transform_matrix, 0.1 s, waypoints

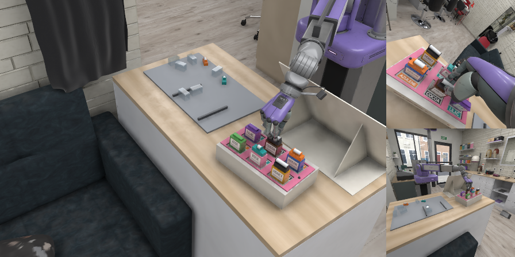R 690 339 1023, 0 0 -100, 99 14 0, 6, tips 15 37 121, 24 58 122, 7 58 122, -7 29 64, -17 31 57. Base. Camera 1453 959 1869, -44 -61 -65, -82 58 1
matrix: -0.143 0.990 0.001 0.690 0.990 0.143 -0.003 0.339 -0.003 0.000 -1.000 1.023; gripper: 0.006; thumb: 0.015 0.037 0.121; index: 0.024 0.058 0.122; middle: 0.007 0.058 0.122; ring: -0.007 0.029 0.064; little: -0.017 0.031 0.057
base: 0.000 0.000 0.000

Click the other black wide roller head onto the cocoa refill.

matrix: -0.143 0.990 -0.007 0.688 0.990 0.143 -0.004 0.339 -0.003 -0.008 -1.000 1.005; gripper: 0.000; thumb: 0.019 0.064 0.108; index: 0.022 0.045 0.118; middle: 0.005 0.045 0.116; ring: -0.008 0.029 0.064; little: -0.016 0.031 0.057
base: 0.000 0.000 0.001
